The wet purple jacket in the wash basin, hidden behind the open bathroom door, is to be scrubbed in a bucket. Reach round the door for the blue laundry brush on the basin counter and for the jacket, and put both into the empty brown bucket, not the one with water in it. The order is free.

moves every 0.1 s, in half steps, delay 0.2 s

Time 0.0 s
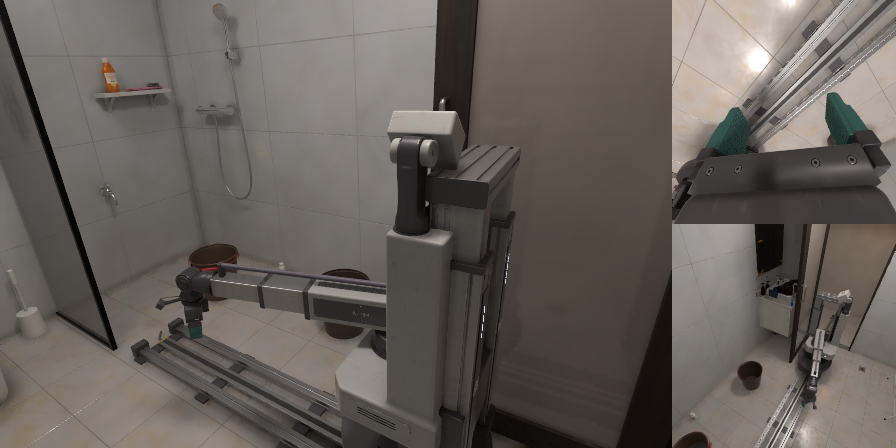C521 R365695524490599504465493593094e394646514

hold
B501500498
B503500493
B507500487
B511500479
B514500472
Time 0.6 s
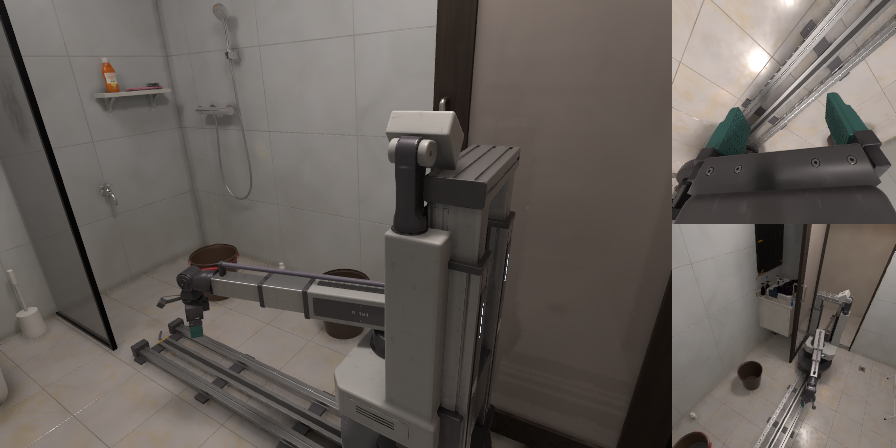C521 R365695527490599504466493594094e394646515

B518501466
B521501460
B525502453
B529504448
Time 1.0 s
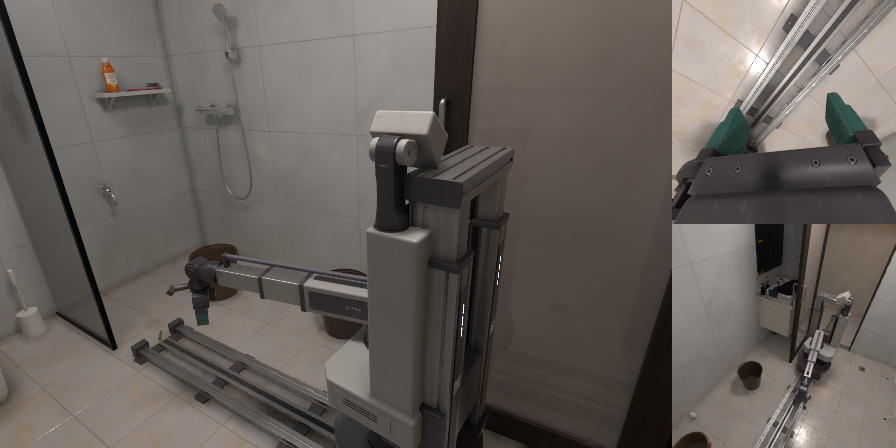C521 R366695545491599505475493596094e393646530

B533505442
B536507438
B540510433
B543512429
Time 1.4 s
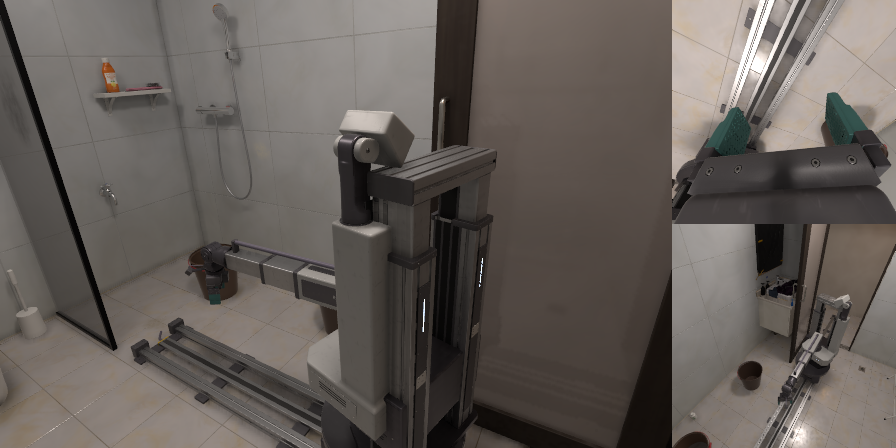C521 R370695579492599507491493599094e395646558

B546516425
B547520422
B549523419
B548527418
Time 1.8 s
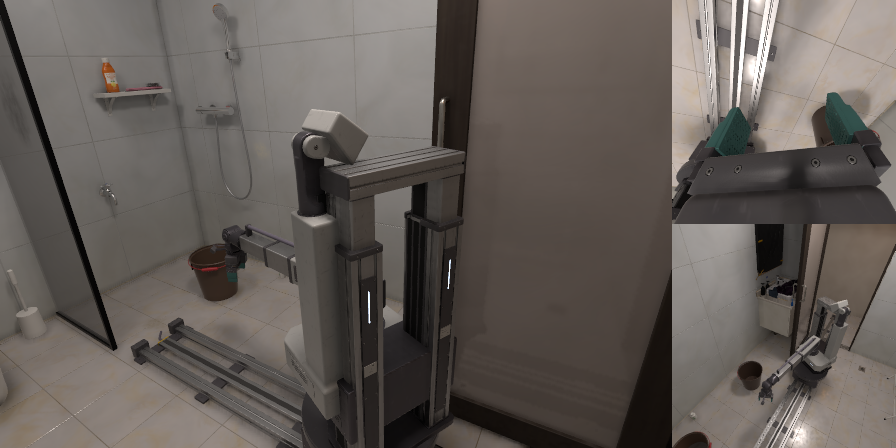C521 R380695620493599508512493599094e400646594

B547531417
B548535414
B545538415
B542540416
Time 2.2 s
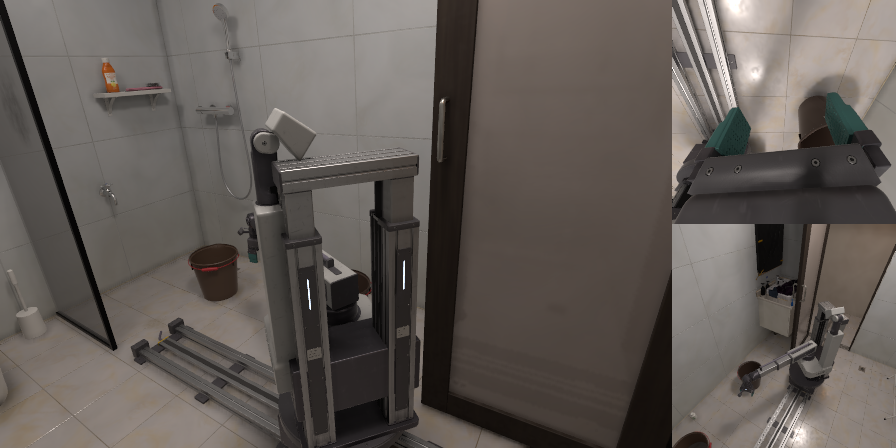C521 R398695661496599509537493593094e411646630

B539542416
B536544416
B532545418
B527544422
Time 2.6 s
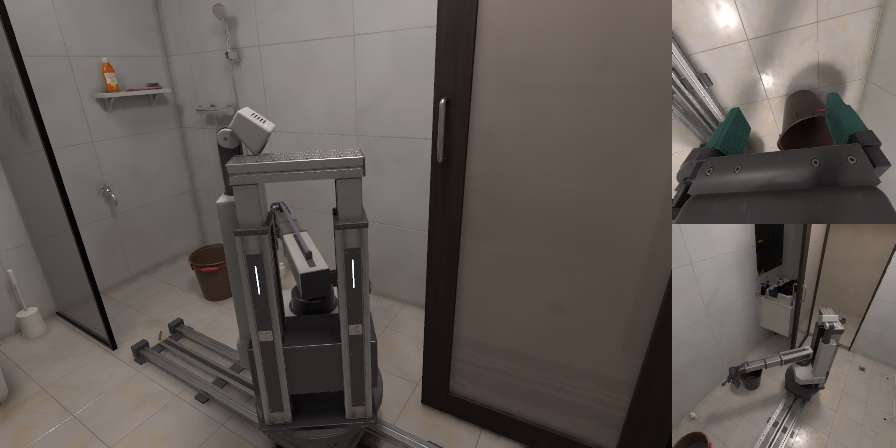C521 R421695692498599510559493581094e426646660

B523543425
B519541429
B515539432
B512536436
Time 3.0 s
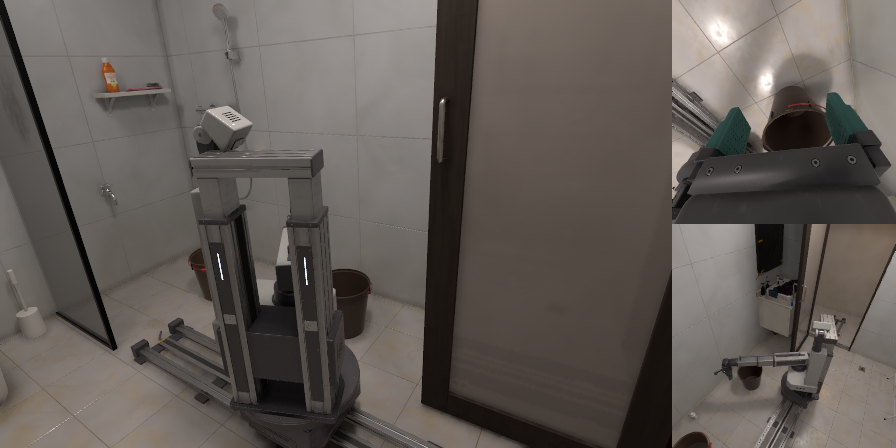C521 R446695709501599510576493565094e444646678

B510533441
B507529447
B504526453
B503522459
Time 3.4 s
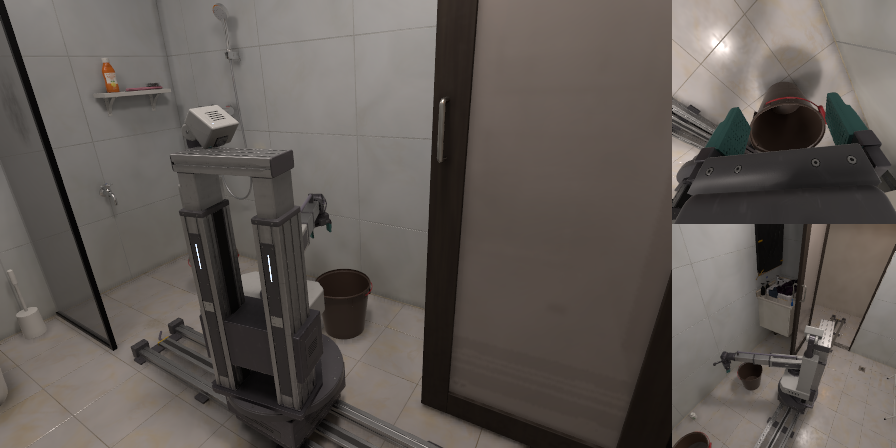C521 R467695715503599510587493549094e460646685

B503519464
B501514471
B500511478
B500508485
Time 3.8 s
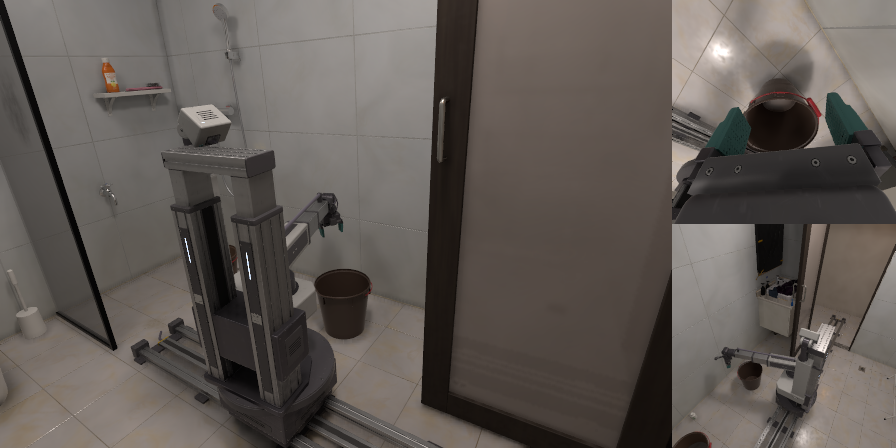C521 R481695715504599510592493539094e472646686

B500504491
hold
hold
hold
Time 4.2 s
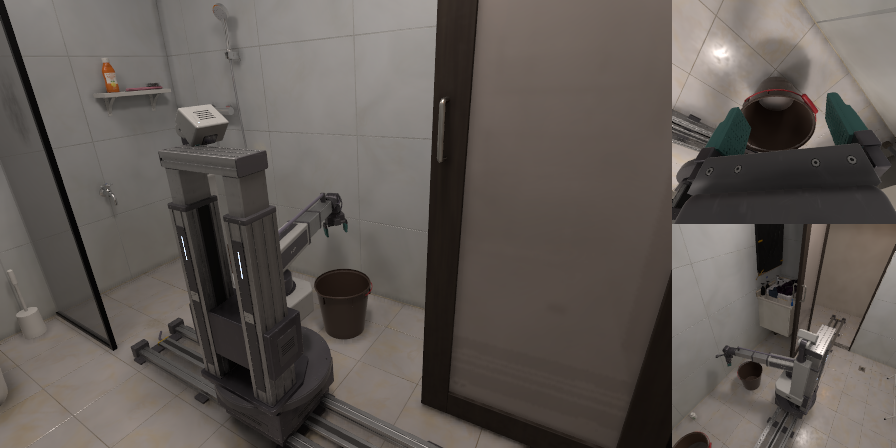C521 R486695714504599510593493535094e476646686

hold
E501500
E514502
E540505
E573510
E606515
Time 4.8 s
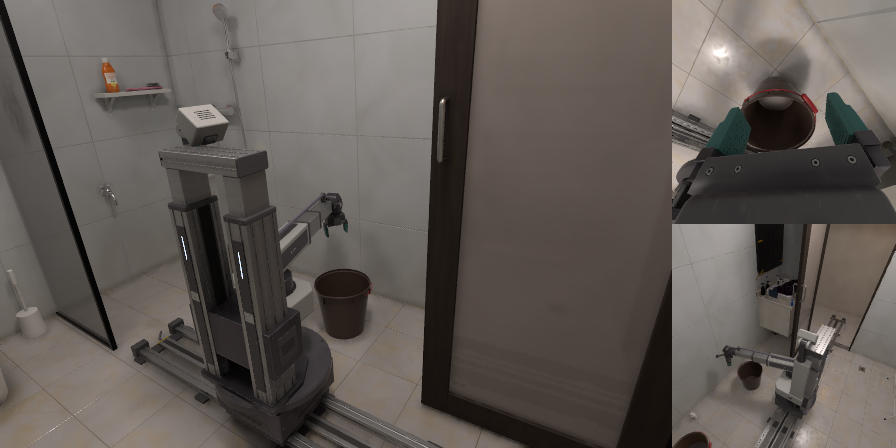C521 R486695714504599510593493535094e476646685

E630518
E645520
E646520
E635518
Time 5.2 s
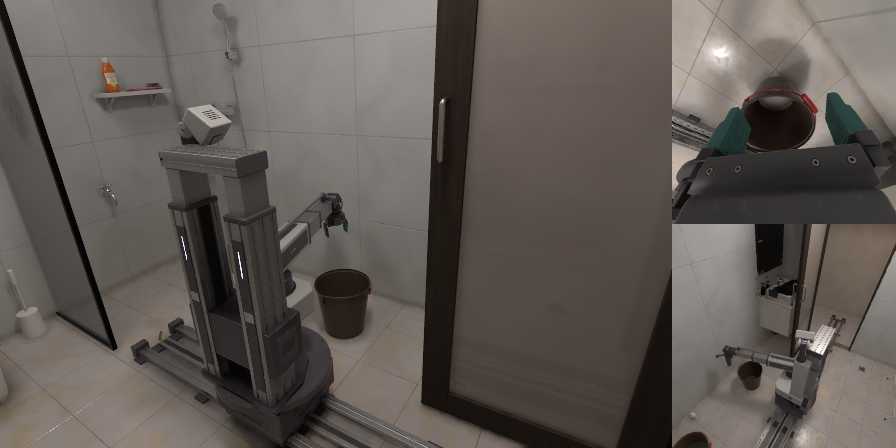C521 R486695714504599510593493535094e476646685

E613515
E580511
hold
hold
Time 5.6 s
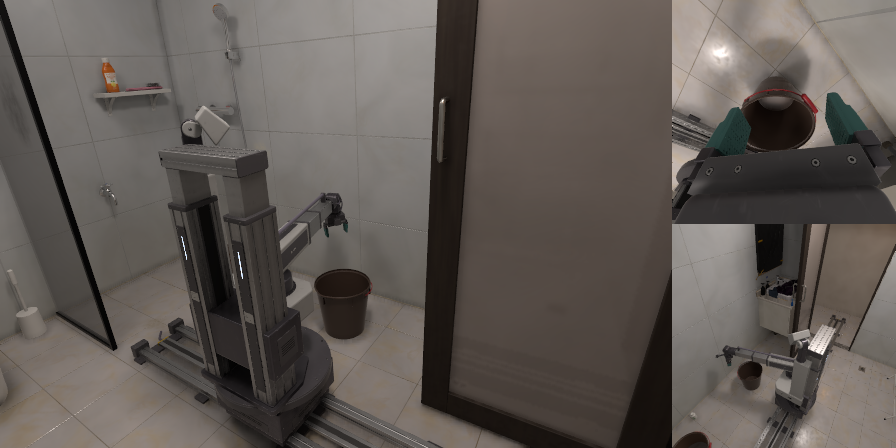C521 R486695714504599510593493535094e476646685

hold
hold
hold
hold
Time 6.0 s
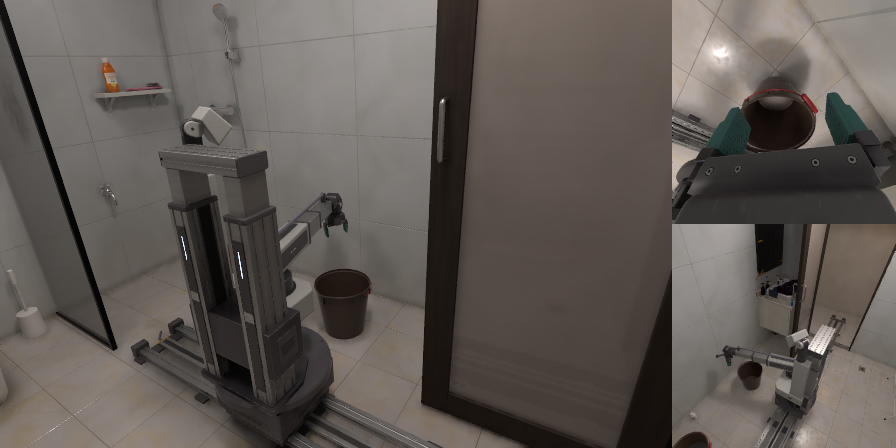C521 R486695714504599510593493535094e476646685

hold
R500498500
R500492500
R500482500e500482500
R500472500e500472500
R500462500e500462500
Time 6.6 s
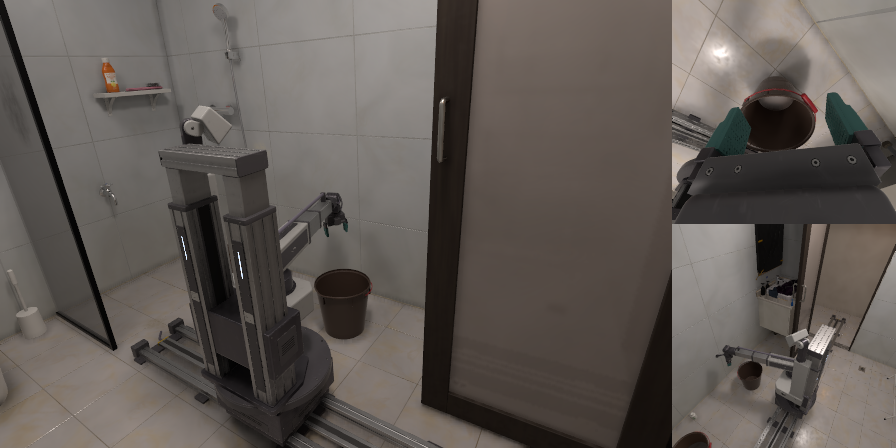C521 R486694714504599510593493535094e476646685

R500452500e500456500
R500444500e499454497
R500440500e499454497
R500440500e498454499
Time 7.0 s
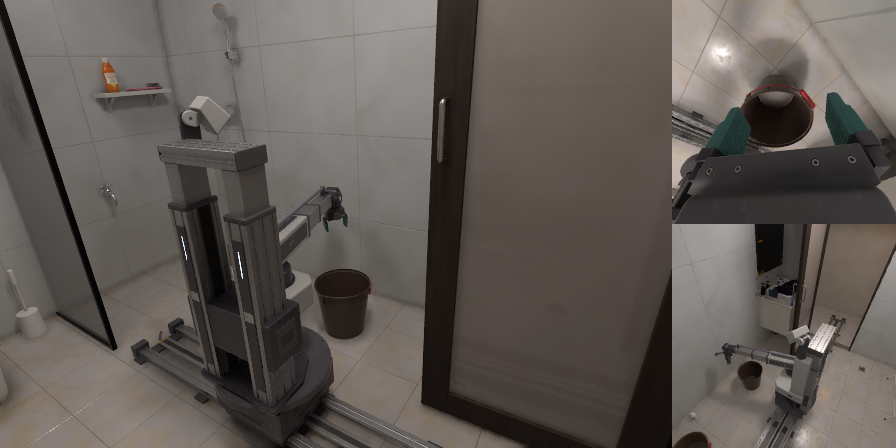C521 R486686714504599510593493535094e476639685

R500438500e500454500
R500440500e500454500
R500442500e500454500
R500442500e500454500
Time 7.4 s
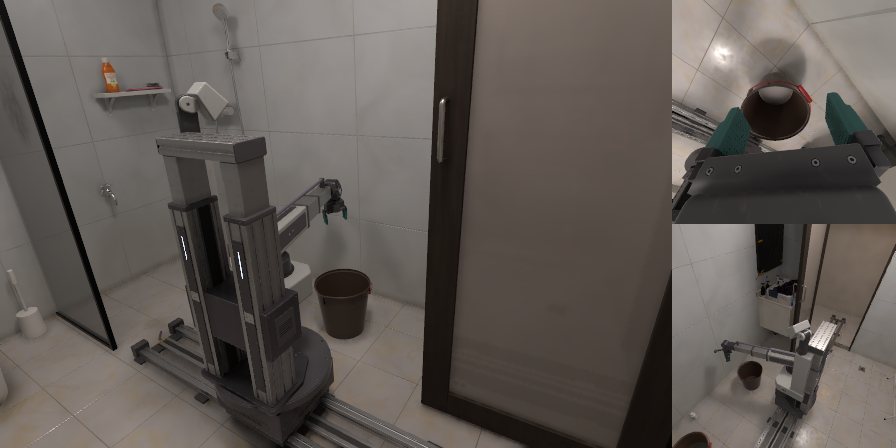C521 R486676714505599510593492535094e476628685

R500440500e500454500
R500440500e500454500
R500440500e500454500
R500442500e500454500
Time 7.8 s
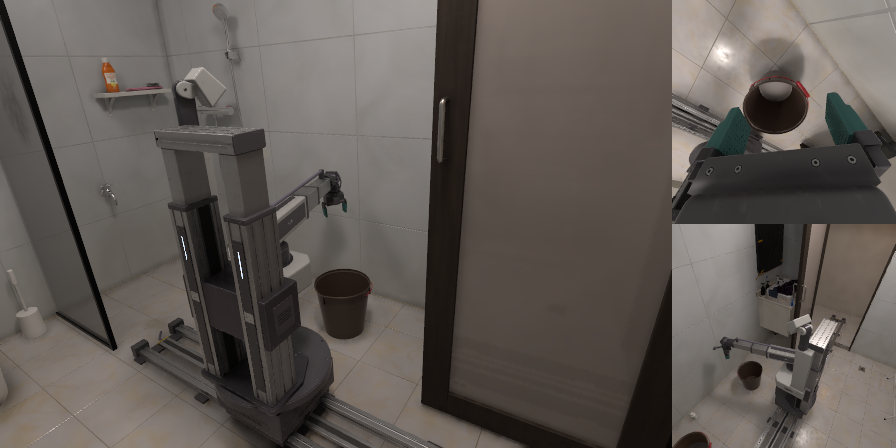C521 R486666714504599510593492535094e476618685

R500442500e500454500
R500440500e500454500
R500442500e500454500
R500442500e500454500
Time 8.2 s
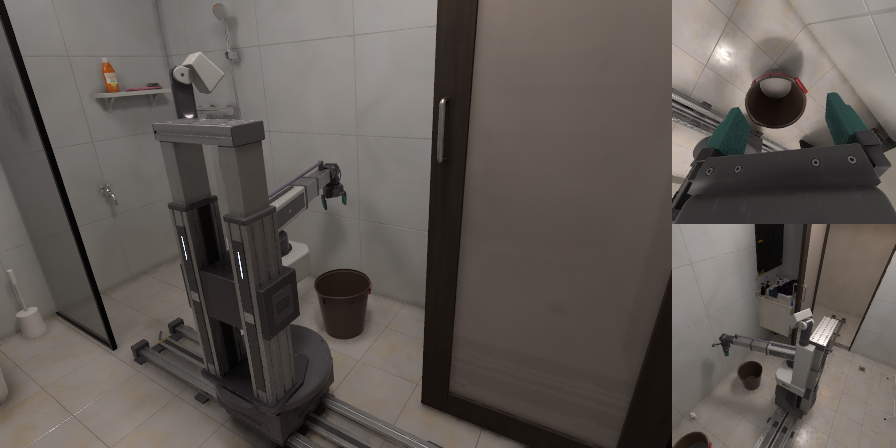C521 R486656714504599510593492535094e476608685

R500442500e500454500
R500444500e500454500
R500448500e500454500
R500458500e502458501
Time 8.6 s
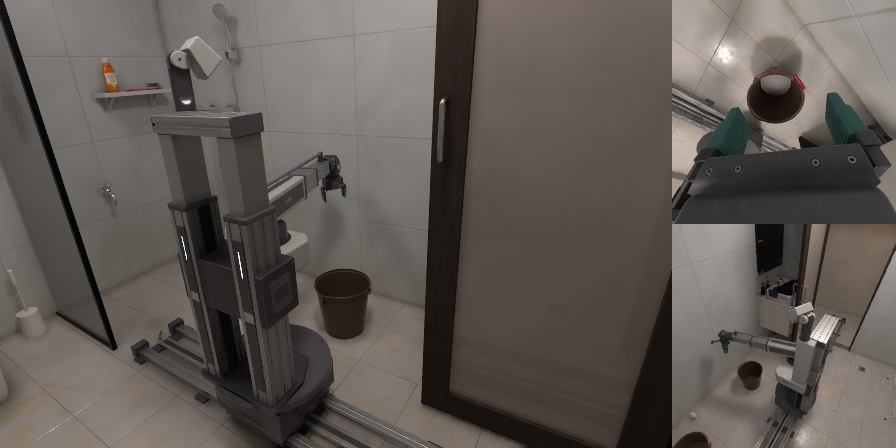C521 R486646714504599510593492535094e476598685

R500472500e502472501
R500488500e500488500
hold
hold
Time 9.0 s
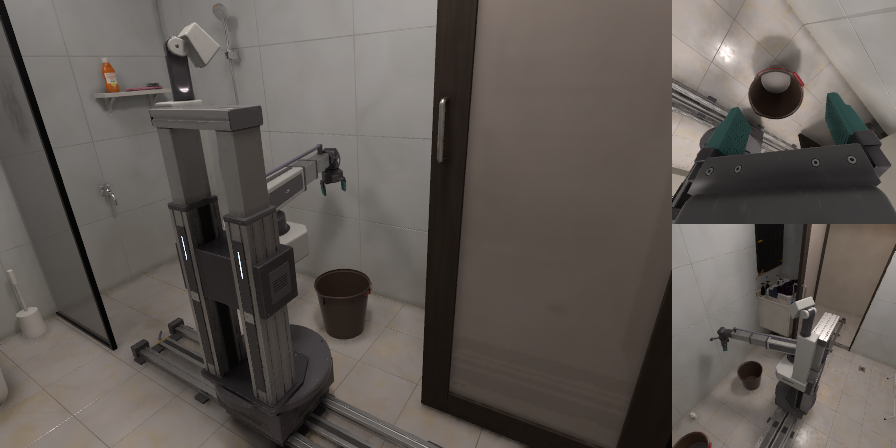C521 R486638714504599510593493535094e476590685

R500500500
R500492500e500494500
R500482500e500482500
R500472500e500472500
R500462500e500464500
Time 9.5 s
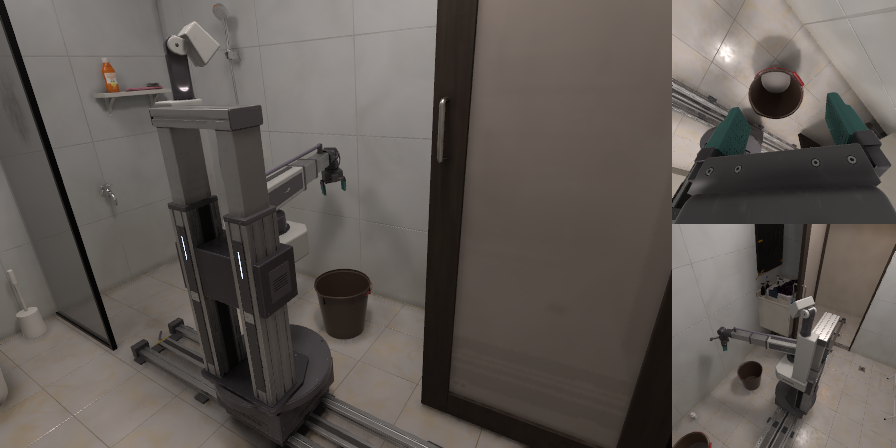C521 R486637714504599510593493535094e476589685

R500452500e500456500
R500444500e500452500
R500440500e499454497
R500440500e499454497
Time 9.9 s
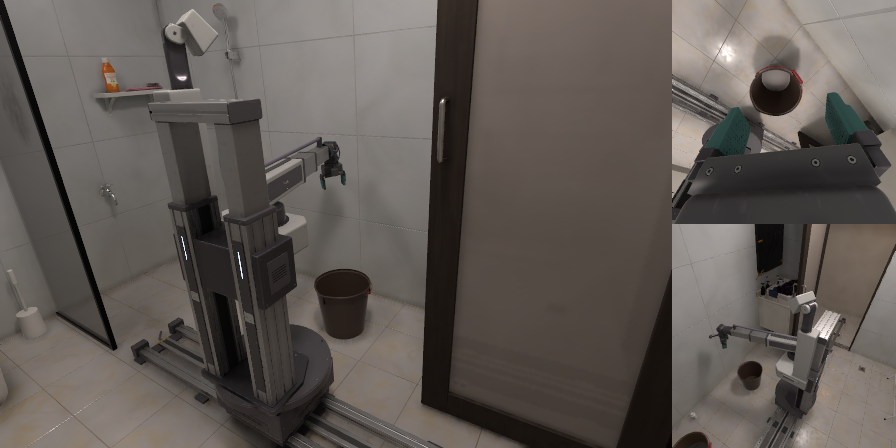C521 R486629714504599510593493535094e476582685

R500442500e500454500
R500438500e500454500
R500440500e500454500
R500440500e500454500
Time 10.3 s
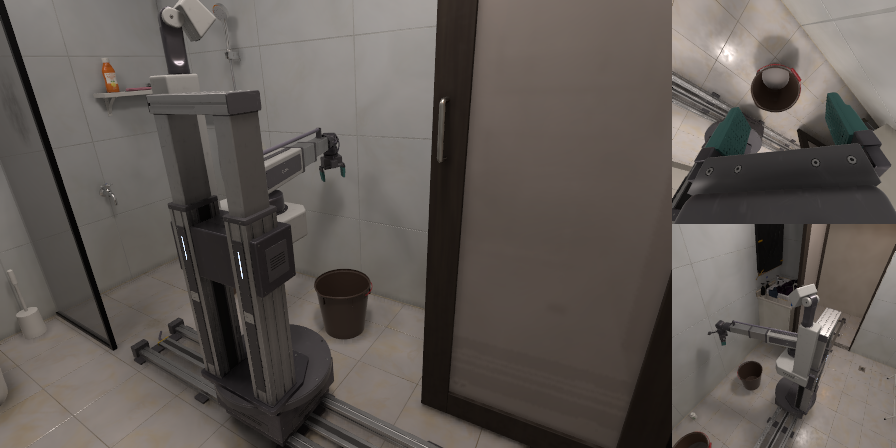C521 R486619714504599510593492535094e476572685

R500442500e500454500
R500442500e500454500
R500440500e500454500
R500440500e500454500
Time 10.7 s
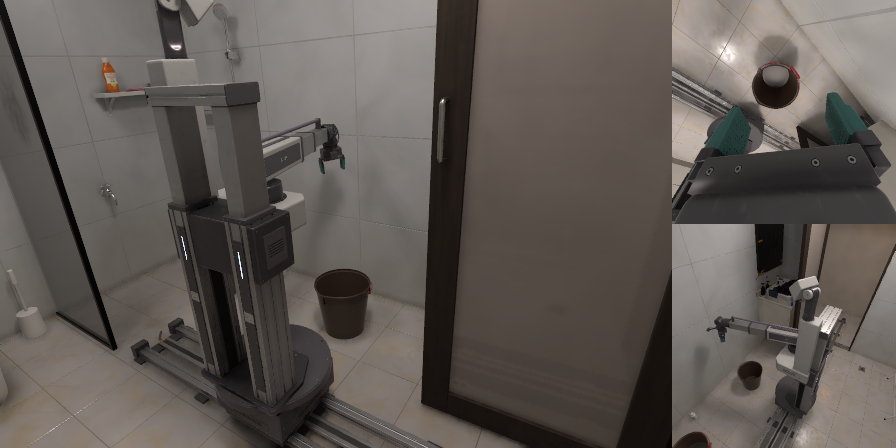C521 R486609714504599510593492535094e476562685

R500440500e500454500
R500440500e500454500
R500440500e500454500
R500440500e500454500
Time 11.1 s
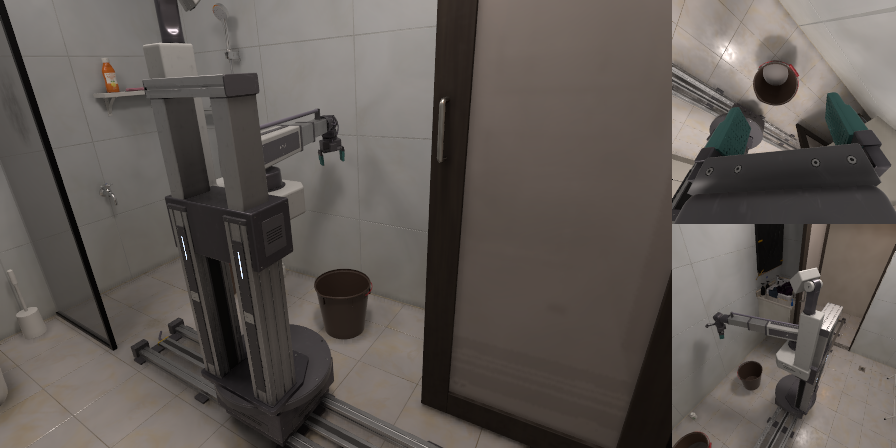C521 R486599714505599510593492535094e476552685

R500440500e500454500
R500442500e500454500
R500448500e502454501
R500456500e501456503
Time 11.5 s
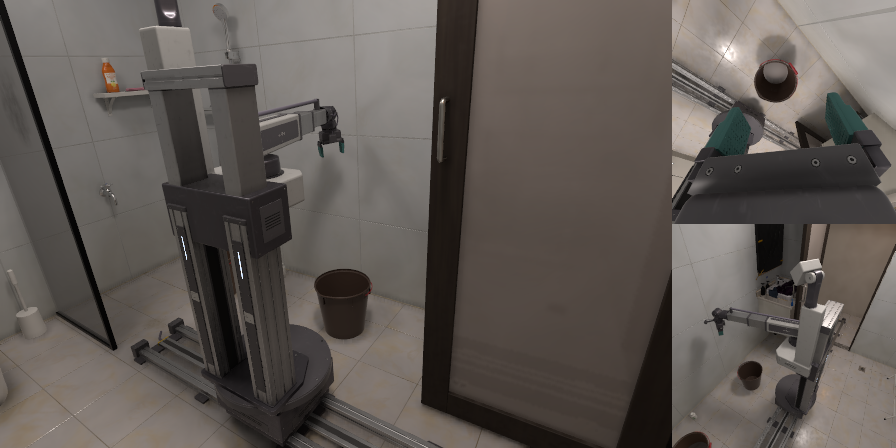C521 R486589714504599510593492535094e476542685

R500470500e502470501
R500488500e500488500
hold
hold
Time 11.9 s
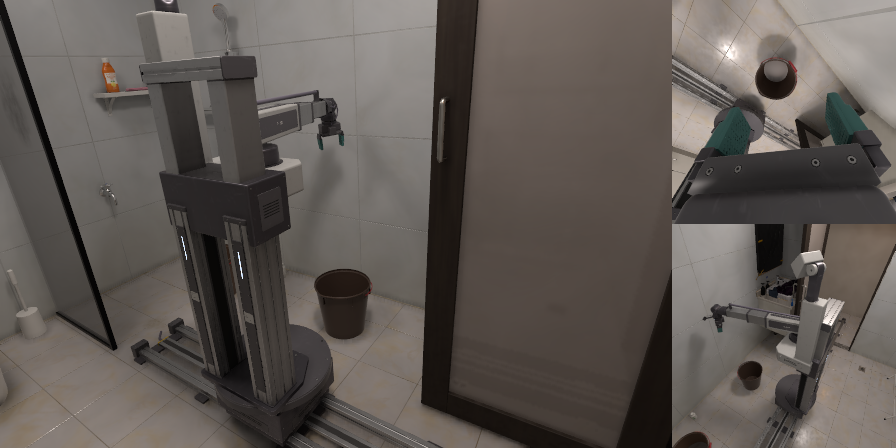C521 R486582714504599510593493535094e476533685

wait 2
R500504500
R500514500e500514500
R500526500e500526500
R500540500e500538500
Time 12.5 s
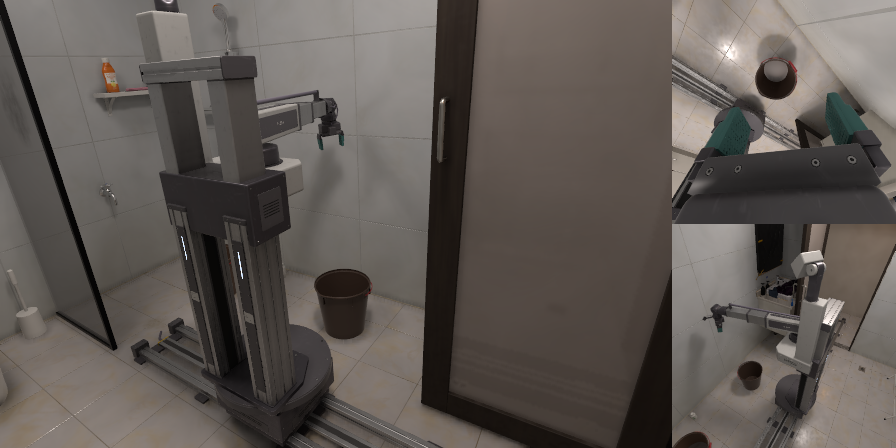C521 R486582714504599510593493535094e476533685

R500552500e502544501
R500562500e501548503
R500558500e501546503
R500560500e502546501
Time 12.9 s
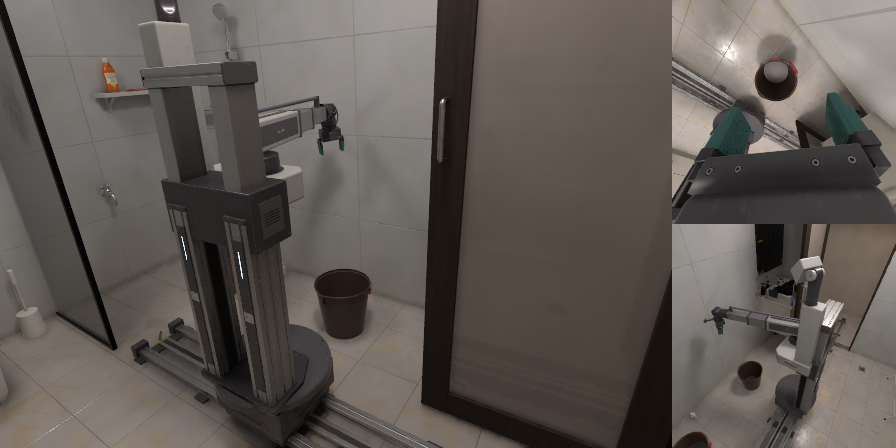C521 R486589714504599510593493535094e476541685

R500560500e502546501
R500558500e500546500
R500560500e500546500
R500558500e500546500
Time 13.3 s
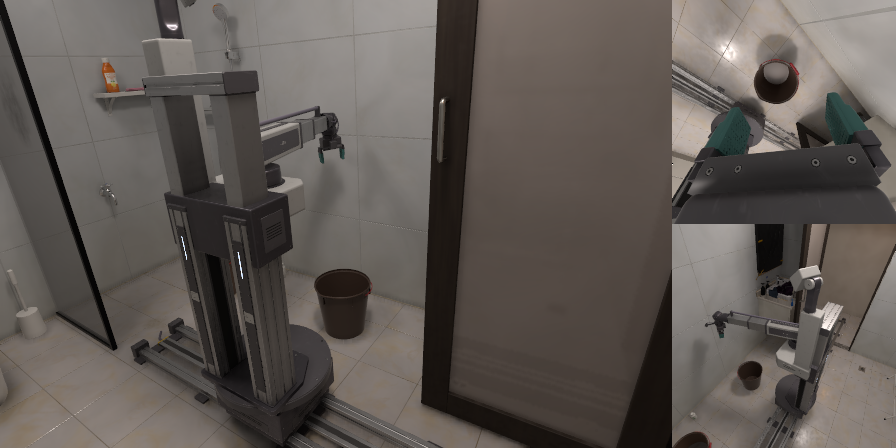C521 R486599714504599509593493535094e476551686

R500560500e500546500
R500558500e500546500
R500560500e500546500
R500558500e500546500
